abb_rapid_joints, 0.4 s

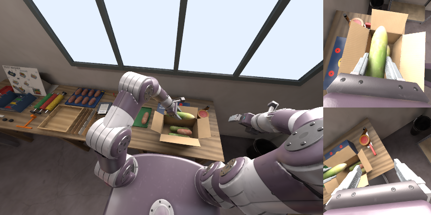R joints 41 -7 3 137 31 27 135, 332 -354 421, 45 -8 -89, -34 -94 -9, 94. L joints -18 21 35 91 63 34 52, 443 -54 275, 7 -55 -83, -100 0 -9, 49. Torso joints 838. Base. Head 8 53. Camera 16 9 906, 60 8 -80, 14 -99 0
T_ROB_R: MoveAbsJ [40.9,-7.2,2.7,137.4,31.5,26.7,134.7], vmax, fine, tool0;
T_ROB_R: g_MoveTo 94.0;
T_ROB_L: MoveAbsJ [-18.2,20.8,35.0,91.1,63.0,33.8,52.4], vmax, fine, tool0;
T_ROB_L: g_MoveTo 48.6;
Set_torso [837.5];
Set_base [0.0,0.0,0.0];
Set_head [7.9,52.7];

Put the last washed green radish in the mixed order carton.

T_ROB_L: MoveAbsJ [-18.6,23.0,39.3,87.9,67.6,28.6,45.5], vmax, fine, tool0;
T_ROB_L: g_MoveTo 38.5;
Set_base [-0.1,0.0,0.0];
